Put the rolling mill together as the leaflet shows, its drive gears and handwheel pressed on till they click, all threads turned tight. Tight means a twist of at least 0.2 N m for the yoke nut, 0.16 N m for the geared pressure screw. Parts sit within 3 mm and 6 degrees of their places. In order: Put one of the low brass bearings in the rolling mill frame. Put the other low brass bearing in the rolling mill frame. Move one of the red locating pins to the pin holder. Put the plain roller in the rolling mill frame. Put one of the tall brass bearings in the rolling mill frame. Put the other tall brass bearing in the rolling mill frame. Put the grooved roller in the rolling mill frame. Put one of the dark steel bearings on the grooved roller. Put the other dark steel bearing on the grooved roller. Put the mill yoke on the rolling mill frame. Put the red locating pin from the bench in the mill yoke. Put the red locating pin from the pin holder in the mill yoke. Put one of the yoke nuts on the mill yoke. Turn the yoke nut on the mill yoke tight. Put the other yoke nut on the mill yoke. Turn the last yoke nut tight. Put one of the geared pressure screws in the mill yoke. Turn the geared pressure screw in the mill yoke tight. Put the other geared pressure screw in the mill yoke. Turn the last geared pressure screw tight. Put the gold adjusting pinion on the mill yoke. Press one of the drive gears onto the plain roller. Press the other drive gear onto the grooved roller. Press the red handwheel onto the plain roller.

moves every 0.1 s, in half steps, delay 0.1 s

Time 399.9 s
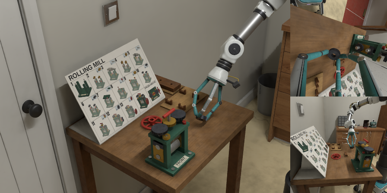C533 R538729564449572452425436484029t500455701i508504700m492503700e639627636

R473484462416556466500
R467482456407558458500
R463480449399556451500
R458478445397550447500
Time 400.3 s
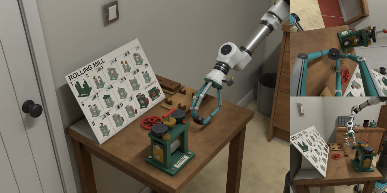C533 R533726558446558439416456533029t500455701i508504700m492503700e643639631

R454476439400542445500
R452474437415532450500
R458478443440522464500
R467484454465512480500
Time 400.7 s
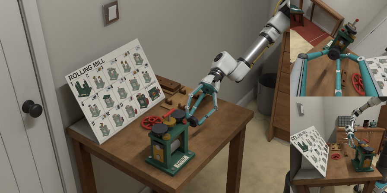C533 R526721548445538426421505561029t500455701i508504700m492503700e639648627

R478492468
R487494479
R495496488498502498500
hold
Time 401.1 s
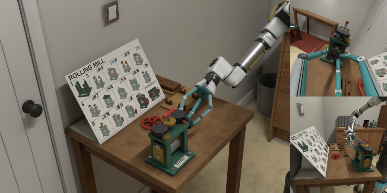C533 R522720543444533424424517563029t500455701i508504700m492503700e636651625

hold
hold
hold
R500498498498498502500
R498500500496496504500
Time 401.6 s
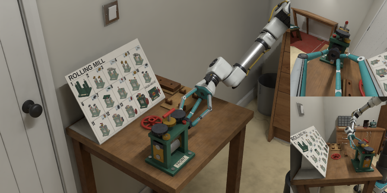C533 R522720543444533424425517564029t500455701i508504700m492503700e636651625

R496502502494496506500
R498500502496496504500
R498500500
R498498496
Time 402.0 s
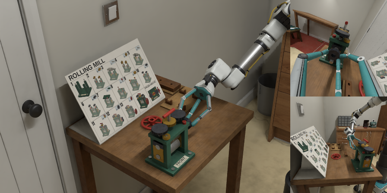C533 R522720543445530422423517561029t500455701i508504700m492503700e635652624

R497498492
R495498490
R495498490
R495498490
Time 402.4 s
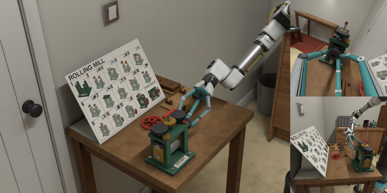C533 R521720542445530422423517561029t500455701i508504700m492503700e634653624

R495498490
R495496490
R495496490
R495496490
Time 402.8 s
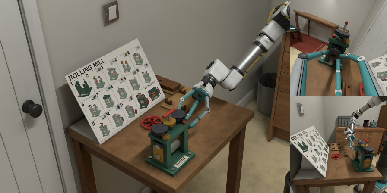C533 R520721541445530422423517561029t500455701i508504700m492503700e634654624

R495496490
R495498490
R495498490
hold
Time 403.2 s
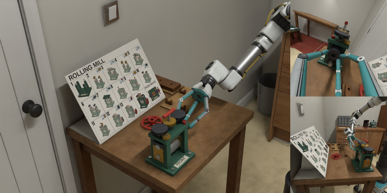C533 R519720540445530422423517561029t500455701i508504700m492503700e633654623

hold
hold
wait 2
R498496494
R497496492
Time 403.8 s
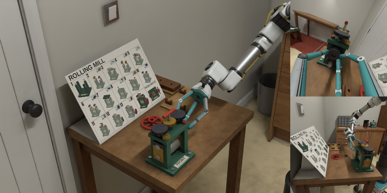C533 R518721539445530422423517561029t500455701i508504700m492503700e632654623

R495496490
R495498488
R495498488
R495498488
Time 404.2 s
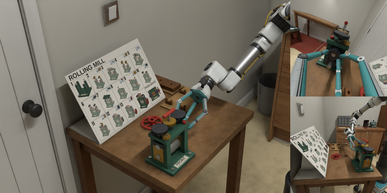C533 R517720538445530422423517561029t500455701i508504700m492503700e631655623

R493498487
R493498487
hold
hold
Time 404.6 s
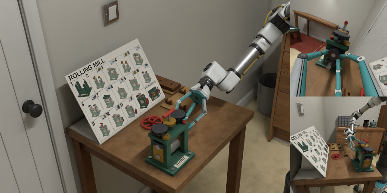C533 R517721538445530422423517561029t500454701i508503700m492502699e630655622

R500496494
R502496496
hold
hold
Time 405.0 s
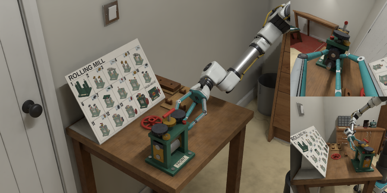C533 R517721538445530422423517561029t500455701i508503700m492503700e630655622

R502498496
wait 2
Rt500481499i503502500m498505500
Rt500477500i505503500m496507500
Rt500476499i507504500m495509500
Rt500493499m498503500
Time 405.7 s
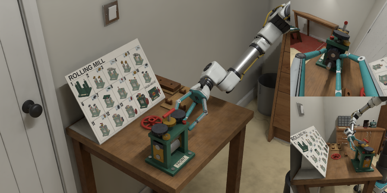C533 R517720537445530422423517561048t500435701i511505700m490508699e631655622

Rt500507499i499500500m501497500
Rt500511500i496498500m503495500
Rt500509500
Rt500505500i497499500
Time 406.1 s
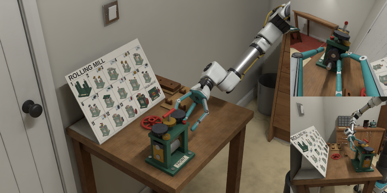C533 R517721537445530422423517561044t500440700i511506700m490506699e631655622

hold
hold
hold
R511492515
R520486535504500502500
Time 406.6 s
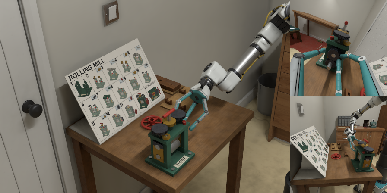C533 R517720538445530422423517561040t500443700i510505700m491506699e631655623

R516482559517496509500
R505484575535490516500
R483488571562482528500
R468496558586472538500
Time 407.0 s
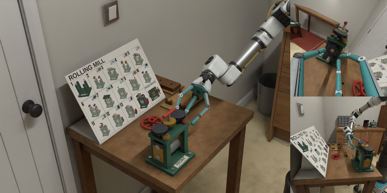C533 R518719548446538425420502559040t500443700i509505700m491506699e633648627

R459498539595464541500
R460498529596458539500
R462498523592454532500
R466498522588452526500e393394515
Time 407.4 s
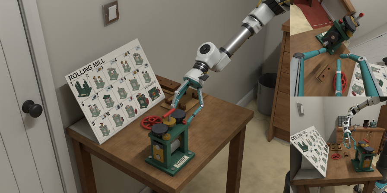C533 R513721555449561440414460532040t500443700i509505700m491506699e621634632

R469498520585450522500e387390504
R471498520577452517500e394398495
R473498518567454513500e389396482
R477500514558456508500e378380468
